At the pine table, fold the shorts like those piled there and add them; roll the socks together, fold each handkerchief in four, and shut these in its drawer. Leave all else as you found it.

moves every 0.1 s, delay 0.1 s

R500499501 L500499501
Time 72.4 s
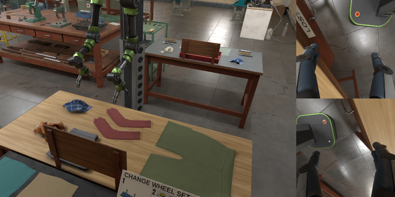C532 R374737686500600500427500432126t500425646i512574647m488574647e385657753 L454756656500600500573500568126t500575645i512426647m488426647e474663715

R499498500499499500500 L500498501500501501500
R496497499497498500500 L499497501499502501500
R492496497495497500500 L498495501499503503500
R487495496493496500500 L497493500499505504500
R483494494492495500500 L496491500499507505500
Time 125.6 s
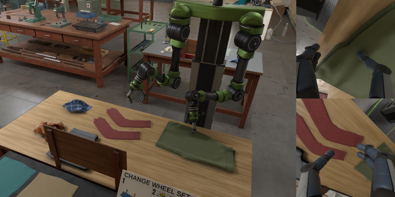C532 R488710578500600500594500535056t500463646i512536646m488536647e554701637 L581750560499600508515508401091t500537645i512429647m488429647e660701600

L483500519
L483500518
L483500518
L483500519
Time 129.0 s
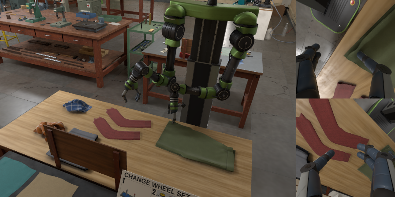C532 R476710581501600500594500535056t500463646i512536646m488536647e543701640 L549751585499600508512508401091t500537645i512429647m488429647e635700602

L508498500 B487487500
B480481501
B481482500
B489489500
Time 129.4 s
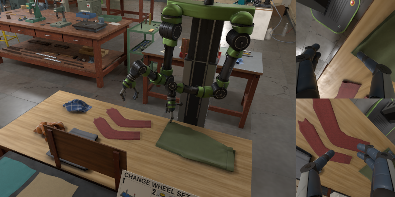C532 R475709588499600500594501535056t500463646i512536646m488536647e539701649 L548750592498600508512508401091t500537645i512429647m488429647e631700611

hold
hold
hold
hold
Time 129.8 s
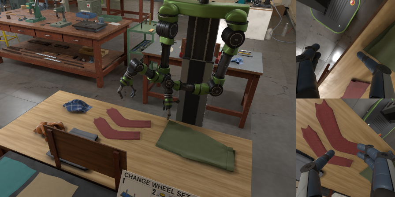C532 R472710591500600500594500535056t500463646i512536646m488536647e538701650 L546751595499600508512508401091t500537645i512429647m488429647e631700612

hold
hold
hold
hold
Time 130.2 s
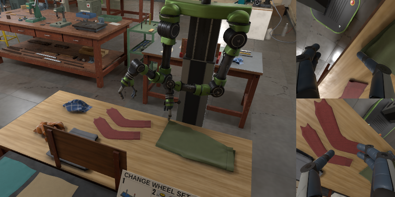C532 R472710591500600500594500535056t500463646i512536646m488536647e538701650 L546750595499600508512508401091t500537645i512429647m488429647e630700612

R502499498
hold
hold
hold
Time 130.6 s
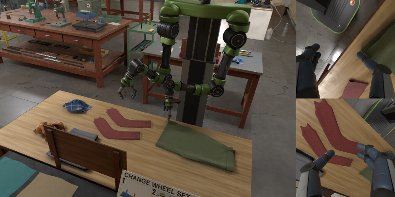C532 R472710590500600500594500535056t500463646i512536646m488536647e538701650 L546751595499600508512508401091t500537645i512429647m488429647e630700612

R501498501 L501498501
R501492501e500493500 L501493500e500493500
R501484500e500484500 L501484500e500484500
R501474500e499477499 L501475500e500477500
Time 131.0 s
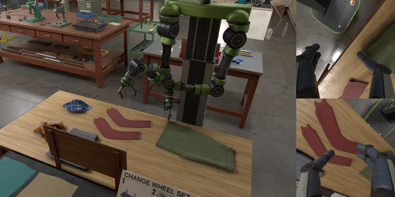C532 R472708591500600500594500535056t500463646i512536646m488536647e538699650 L546749595499600508512508401091t500537645i512429647m488429647e630698612

R502468501e498474498 L501469501e499474500
R502468501e498474497 L501468501e499474500
R501471501e499474499 L501471501e500474500
R501474501e500474500 L501473501e500474500
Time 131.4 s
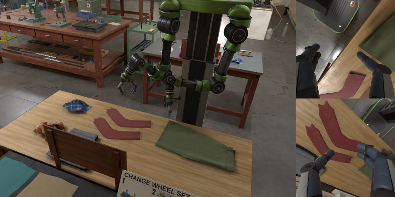C532 R472698591500600500594500535056t500463646i512536646m488536647e537690649 L546739595499600508512508401091t500537645i512429647m488429647e630689612

R501477500e502474502 L501477500e500474500
R501484500e503478503 L501485500e501478500
hold
hold
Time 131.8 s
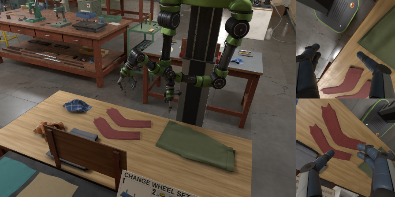C532 R472691591500600500594500535056t500463646i512536646m488536647e538682650 L546732595499600508512508401091t500537645i512429647m488429647e630681612

R502499501
hold
hold
L504498497500499500500t500495500i500505500m500504500
L507498493i500512500m500511500
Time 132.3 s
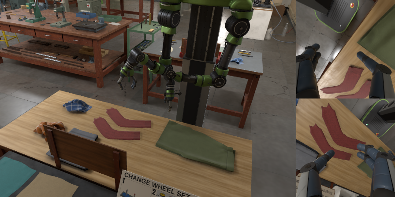C532 R472691591500600500594500535056t500463646i512536646m488536647e538682650 L546732595499600508512508401089t500536645i512430647m488430647e630681612

L511497487499497500500t500495500m500511499
L514496483499496500500t500496500i500511499m500510499
L517495476499495500500i500511499m500511499
L521496471499494500500i500511500m500512500
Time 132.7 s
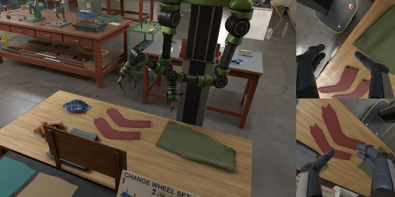C532 R472691591500600500594500535056t500463646i512536646m488536647e538682650 L550731589499600507516507402069t500531645i512445646m488444646e633682611

L525496466498493499500i500513500m500513500
L528496462498492499500i500513500m500513500
R501499501 L531495458498492499500i500512500m500512500
L533496456498491499500i500512500m500512500
